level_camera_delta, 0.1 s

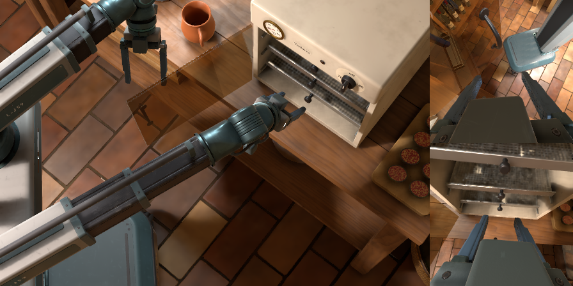R 101 1397 591, 43 75 51, 77 0 -64, 50. L -249 1423 676, -5 86 -51, -99 0 10, 80. Camera 1606, -5 94 33, 100 6 0

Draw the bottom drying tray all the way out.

R501500498500500500500 L500500499500500500500
